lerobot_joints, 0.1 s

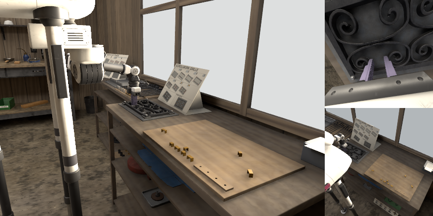R joints -95 92 101 97 90 80 -2, 598 388 20, 0 0 -100, 1 -100 0, 29. Torso joints 625. Base. Camera 34 -1001 434, 47 84 -28, 87 -49 1
{"j1.pos": -94.8, "j2.pos": 91.7, "j3.pos": 100.5, "j4.pos": 96.7, "j5.pos": 89.7, "j6.pos": 79.6, "j7.pos": -2.4, "grip.pos": 26, "t1.pos": 625.3, "forward.pos": 0.0, "left.pos": 0.0, "turn_left.pos": 0.0}

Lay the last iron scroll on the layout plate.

{"j1.pos": -94.9, "j2.pos": 91.8, "j3.pos": 100.5, "j4.pos": 96.7, "j5.pos": 89.7, "j6.pos": 79.7, "j7.pos": -2.4, "grip.pos": 17, "t1.pos": 625.4, "forward.pos": 0.0, "left.pos": 0.0, "turn_left.pos": 0.0}
